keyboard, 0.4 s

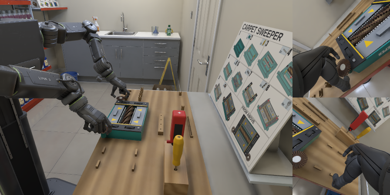R -169 424 566, 0 100 0, 97 0 -23, 37, tips 13 5 96, 13 74 96, 5 36 63, -8 34 55, -18 32 50. L -140 480 967, 0 100 0, -99 0 13, 36, tips 13 -6 95, 13 -74 95, 6 -37 56, -8 -34 49, -18 -34 45. Base. Camera 548, 1 44 90, 100 -1 0

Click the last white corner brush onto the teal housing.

R> d7 r11 s80 e4 L> d14 r41 w42 z2 middle 0 1 3 ring 0 0 4
